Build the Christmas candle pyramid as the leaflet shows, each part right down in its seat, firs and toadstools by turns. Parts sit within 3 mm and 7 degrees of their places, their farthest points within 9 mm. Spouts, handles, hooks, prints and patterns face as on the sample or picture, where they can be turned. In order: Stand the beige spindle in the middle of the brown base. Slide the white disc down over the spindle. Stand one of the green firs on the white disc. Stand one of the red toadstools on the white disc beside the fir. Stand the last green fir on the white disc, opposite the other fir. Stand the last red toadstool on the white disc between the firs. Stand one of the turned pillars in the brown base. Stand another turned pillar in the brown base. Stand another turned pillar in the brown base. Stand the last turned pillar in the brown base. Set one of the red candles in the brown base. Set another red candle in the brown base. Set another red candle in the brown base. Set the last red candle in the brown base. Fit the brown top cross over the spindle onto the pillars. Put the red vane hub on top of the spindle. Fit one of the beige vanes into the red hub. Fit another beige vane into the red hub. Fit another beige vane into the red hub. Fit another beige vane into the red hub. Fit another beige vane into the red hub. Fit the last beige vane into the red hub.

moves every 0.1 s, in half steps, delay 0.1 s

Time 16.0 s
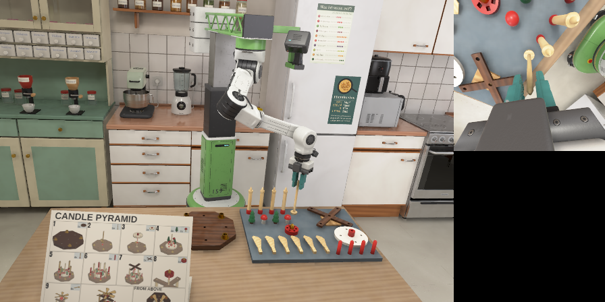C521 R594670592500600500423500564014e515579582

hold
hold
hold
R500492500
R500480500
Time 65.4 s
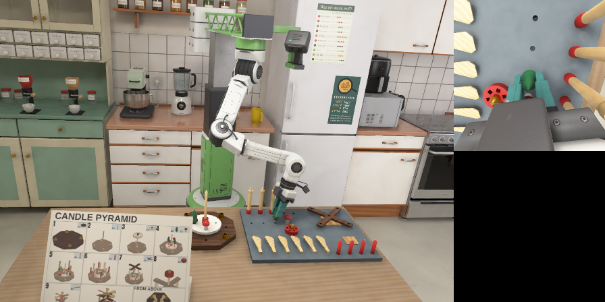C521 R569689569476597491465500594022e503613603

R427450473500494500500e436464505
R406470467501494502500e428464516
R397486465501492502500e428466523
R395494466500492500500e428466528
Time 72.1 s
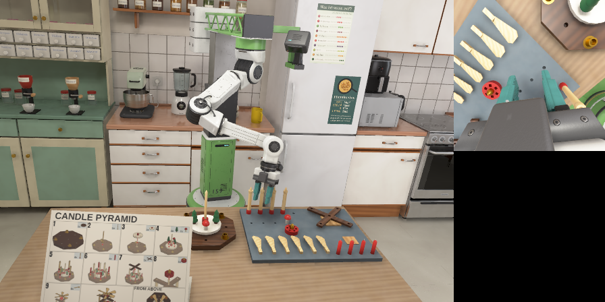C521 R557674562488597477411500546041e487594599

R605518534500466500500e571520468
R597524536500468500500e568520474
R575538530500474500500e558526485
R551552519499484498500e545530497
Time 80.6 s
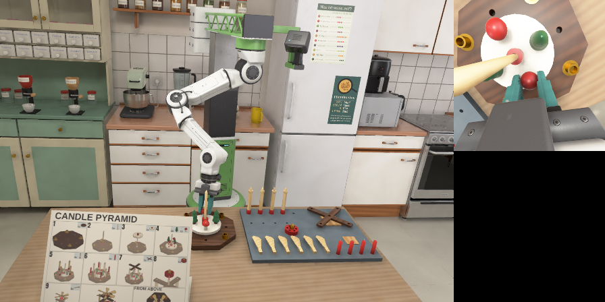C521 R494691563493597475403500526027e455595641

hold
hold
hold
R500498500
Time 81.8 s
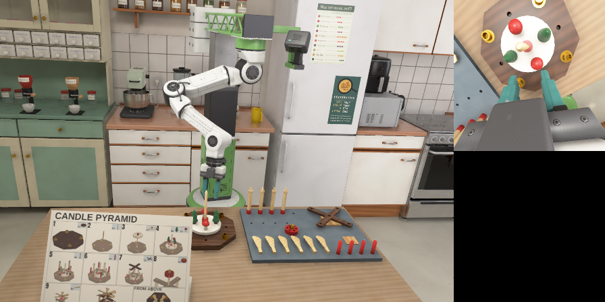C521 R503670567495598479403500524033e452582638

R592474539514494496500
R593478541515496498500e522498450
R593480545515496498500e525500448
R592480546514494496500e529506451
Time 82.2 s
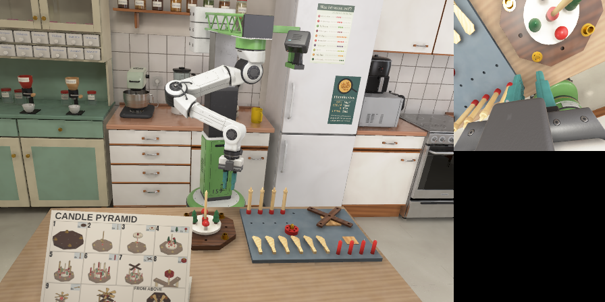C521 R523665576497599489402500521023e456582628

R585480547514494496500e529510455
R580484546514496496500e530512457
R564496539511498498500
R545510529506498499500
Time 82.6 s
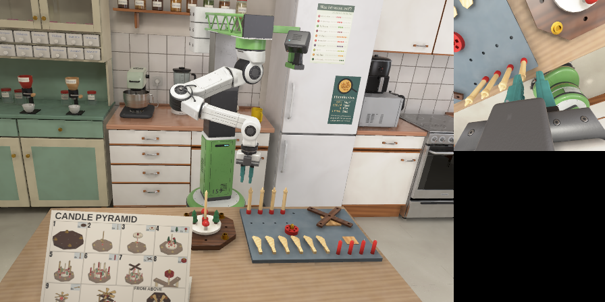C521 R538662584500600497402500518023e461584621

R523520516503498498500
R511522507
R504514502
R500506500
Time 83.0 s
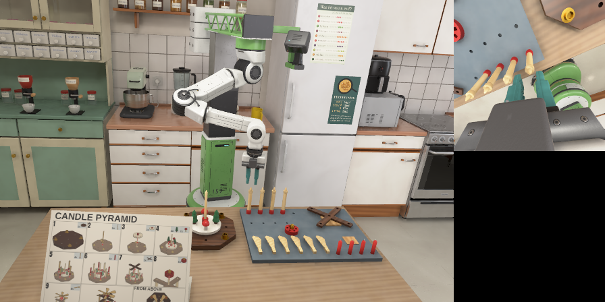C521 R543666587500600500401500517023e465589618

hold
hold
R500506500
R500514500
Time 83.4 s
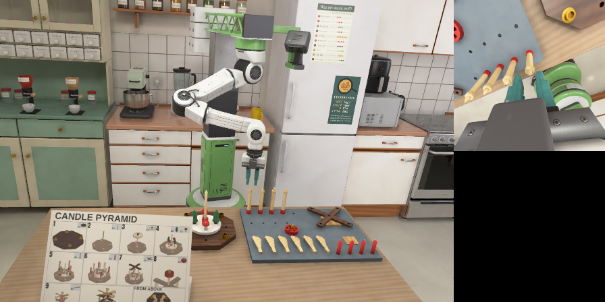C521 R543667587500600500401500517023e465589618

R500524500
R498532501
R498528501
R500518500
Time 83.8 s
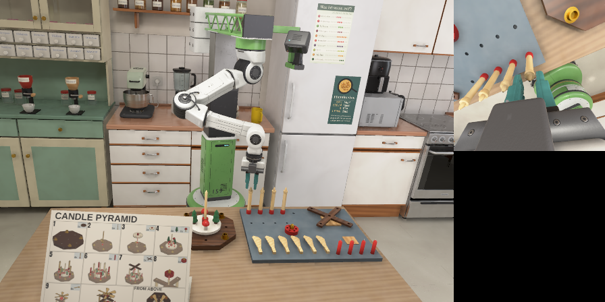C521 R542673587500600500401500517023e466593619

R500508500
R500502500501500502500
R500500500
R500500500500500500476
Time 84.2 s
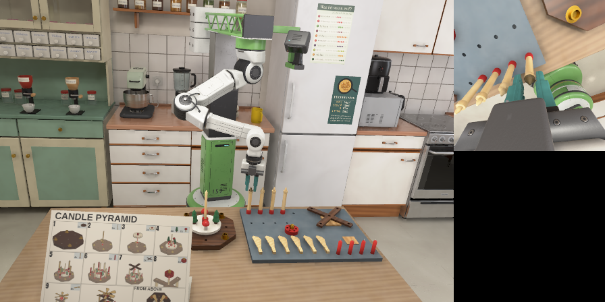C521 R543674587500600500401500517023e466593619

hold
hold
hold
hold
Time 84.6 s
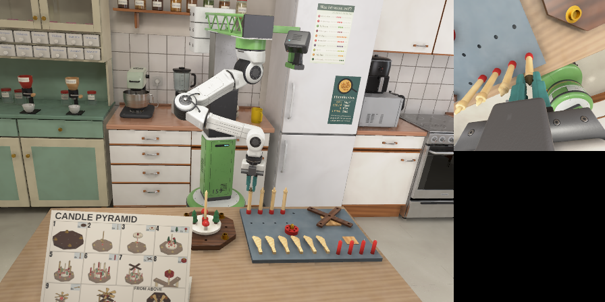C521 R543674587500600500401500517008e466593619

hold
R500496500
R500486500
R500474500e494480494
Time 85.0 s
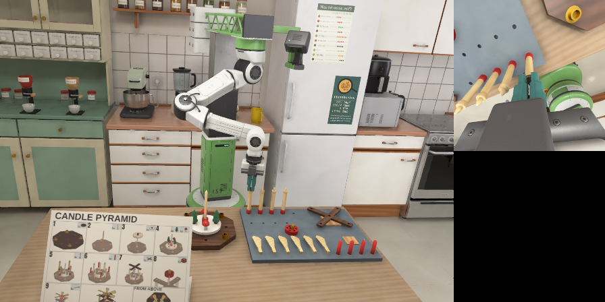C521 R543673587500600500401500517008e466593619

R494450497e489462493
R487430494
R467424482
R445432469500502500500
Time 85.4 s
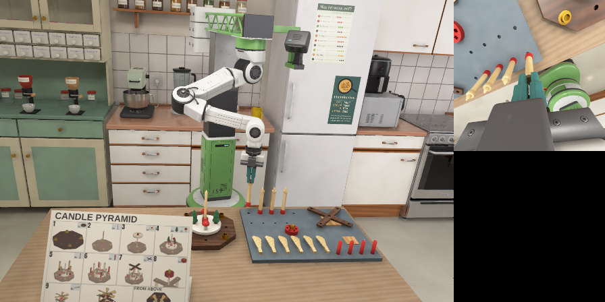C521 R539660585500600500401500517008e462583619

R425450458500504500500
R415468453500504500500
R409476451500504500500e472456532
R409478451500504500500
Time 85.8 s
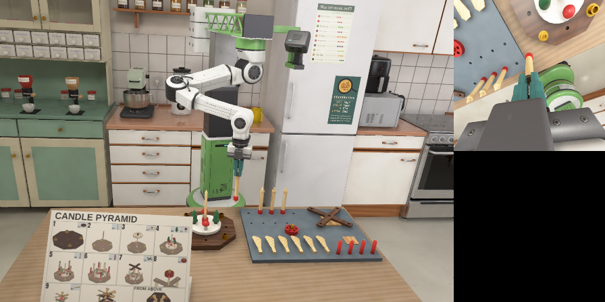C521 R522652576500600500402500519008e455573626

R409478451500504500500
R409478451500504500500
R408478449499504503500e488472516
R408480449499504503500e493476508
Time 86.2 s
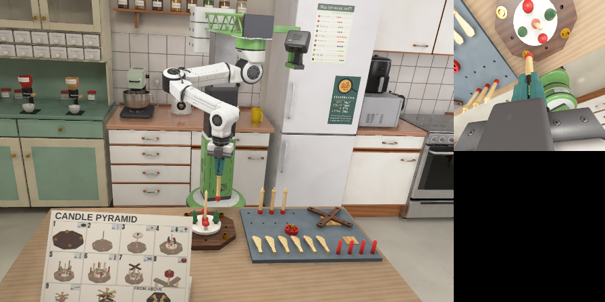C521 R502647565500600500402500522008e451567631

R409482451500504500500e495482507
R410484453500504500500e498484501
R418494458e501492497
R430510464498502501500e503504494
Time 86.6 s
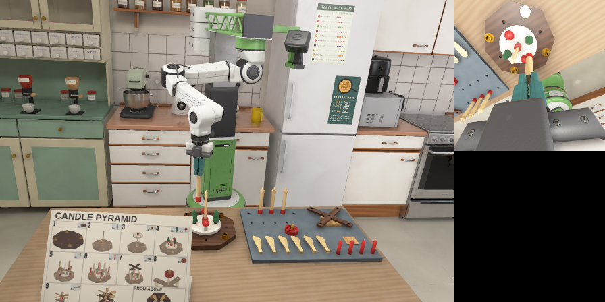C521 R485644556500600500403500525008e451564632

R446540471
R460570479500502500500
R477584488
R490580494e513546490
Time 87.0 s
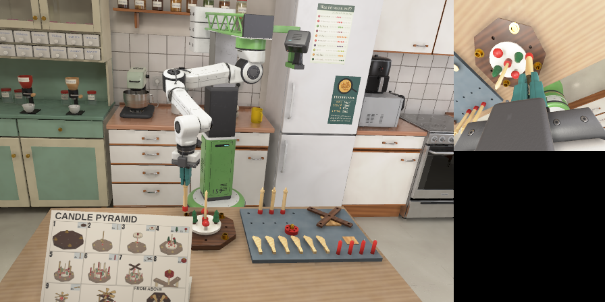C521 R474657550501600500403500526008e453572629

R497560499e509530492
R500536500
R500516500
hold
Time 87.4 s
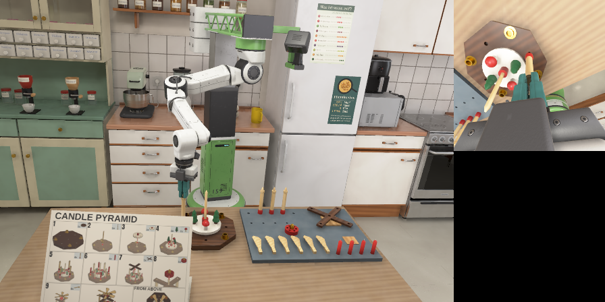C521 R473666550500600500403500526008e455577628

hold
hold
R501506502
R501514502
R501518502
